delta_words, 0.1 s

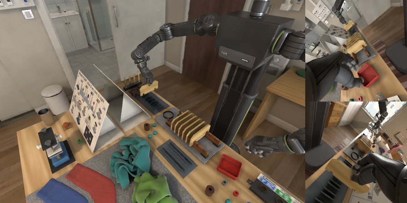R -36 589 883, 0 100 1, 61 1 -79, 3, tips 13 31 105, 21 47 106, 4 47 106, -8 34 50, -18 33 45. L 401 574 352, 0 100 -1, 76 0 -65, 24, tips 13 -21 104, 20 -58 106, 5 -57 105, -8 -34 55, -18 -32 50. Base. Camera 734, -1 65 76, 100 2 0

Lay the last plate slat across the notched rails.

R right 44 up 8 near 58 tipnear 1 tipright 1 close 3t501517493i498491496m500492496r500500499l500501498 L right 0 tipaway 0 open 1t500500500m500500500l500500500 B500500500
